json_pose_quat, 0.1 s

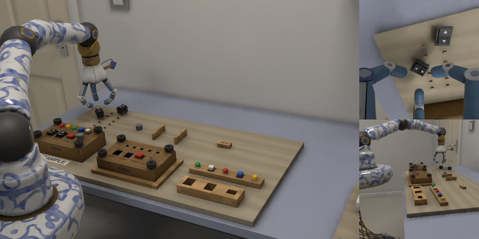R 633 225 73, 1 0 -100, -68 -74 0, 46, tips 0 -31 132, 26 15 133, -27 16 133. Base. Camera -592 -832 766, 77 46 -44, 48 -87 -7
{"arm": {"position": [0.633, 0.225, 0.073], "rotation": [0.000, -0.932, 0.362, -0.003], "gripper": 0.046, "thumb": [0.000, -0.031, 0.132], "index": [0.026, 0.015, 0.133], "middle": [-0.027, 0.016, 0.133]}, "base": [0.000, 0.000, 0.000]}

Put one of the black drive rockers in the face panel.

{"arm": {"position": [0.634, 0.224, 0.052], "gripper": 0.045}}
